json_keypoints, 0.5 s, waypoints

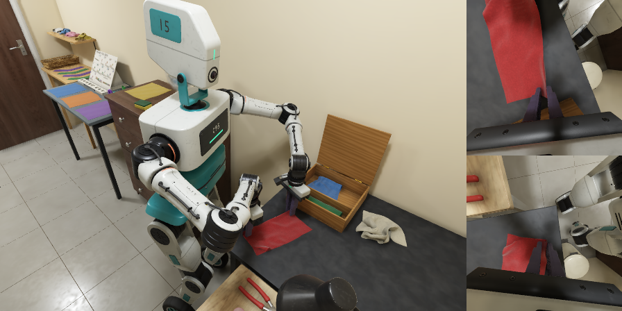R 299 -54 23, -1 0 -100, -81 58 1, 14. L 429 126 24, 0 -1 -100, -81 58 0, 14. Base. Camera 543 -704 883, -35 74 -58, 91 42 0
{"right": {"points": [300.2, -53.9, 143.2, 312.7, -63.9, 23.1, 285.5, -44.4, 23.3]}, "left": {"points": [429.4, 127.1, 144.5, 415.4, 136.4, 24.4, 443.4, 116.5, 24.6]}, "base": [0.0, 0.0, 0.000]}

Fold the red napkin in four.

{"right": {"points": [293.4, -48.2, 142.2, 312.9, -63.2, 22.1, 271.9, -33.9, 22.3]}, "left": {"points": [422.3, 133.2, 143.5, 401.7, 147.2, 23.4, 443.1, 117.7, 23.6]}, "base": [-0.2, 0.1, 0.000]}
